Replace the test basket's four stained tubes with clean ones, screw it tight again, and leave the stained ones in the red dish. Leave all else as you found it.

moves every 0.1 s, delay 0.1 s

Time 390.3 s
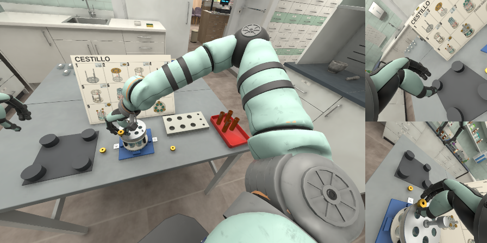C545 R451595325500600500402500518022t512522605i520556605m505557605e540521335 L393574313500600500528500404028t513481605i520441606m505440606e385515218

Rt500503500i500498500m501497500
Rt500505500i500496500m501495500
Ri500496500m500495500
Rt500502499i499500500m500499499
R501499499501501500500t501506498i499499499m500497498
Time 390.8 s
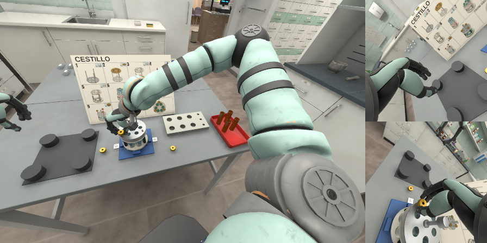C545 R451595325500600499402500518017t512524605i521554605m506555606e540521335 L393574313500600500528500404028t513481605i520441606m505440606e385515218

R501499499501504500500t501510497i499497499m500496498
R501499499500518500500t501511497m499495498
R500499499500534500500i499496499m499494498
R500498499500542500500e472489492
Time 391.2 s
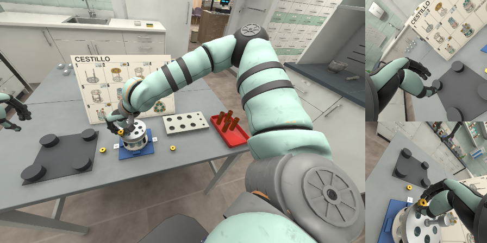C545 R451596325500600500405500531016t513526604i520554605m506555605e539521334 L393574313500600500528500404028t513481605i520441606m505440606e385515218

R500498499500543500500t501508498m500495498
R500498498500543500500t502509498
R500498499501541500500
R500498499501525500500i500496499
